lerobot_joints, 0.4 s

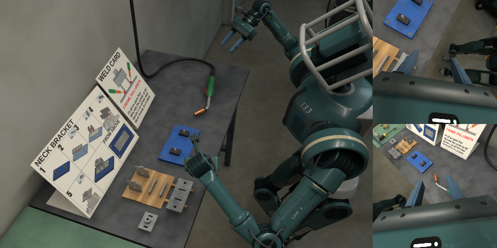R joints 1 64 44 121 -78 91 -15, 380 -369 312, 61 49 -63, 65 -76 4, 50. L joints 41 38 -24 107 -90 99 -35, 434 145 161, -4 -64 -77, -99 -6 10, 72. Torso joints 408. Base. Camera 386 867 1117, 10 -68 -72, -99 -12 -2
{"right_j1.pos": 0.6, "right_j2.pos": 64.3, "right_j3.pos": 44.5, "right_j4.pos": 121.4, "right_j5.pos": -78.3, "right_j6.pos": 90.9, "right_j7.pos": -15.4, "right_grip.pos": 45, "left_j1.pos": 41.4, "left_j2.pos": 37.8, "left_j3.pos": -23.8, "left_j4.pos": 107.0, "left_j5.pos": -90.0, "left_j6.pos": 99.2, "left_j7.pos": -35.5, "left_grip.pos": 65, "t1.pos": 408.0, "forward.pos": 0.0, "left.pos": 0.0, "turn_left.pos": 0.0}

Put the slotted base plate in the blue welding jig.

{"right_j1.pos": 2.2, "right_j2.pos": 68.4, "right_j3.pos": 33.2, "right_j4.pos": 108.9, "right_j5.pos": -73.1, "right_j6.pos": 91.6, "right_j7.pos": -37.0, "right_grip.pos": 45, "left_j1.pos": 55.0, "left_j2.pos": 39.6, "left_j3.pos": -37.8, "left_j4.pos": 87.5, "left_j5.pos": -90.8, "left_j6.pos": 100.7, "left_j7.pos": -59.5, "left_grip.pos": 65, "t1.pos": 408.4, "forward.pos": 0.0, "left.pos": -0.1, "turn_left.pos": 0.0}
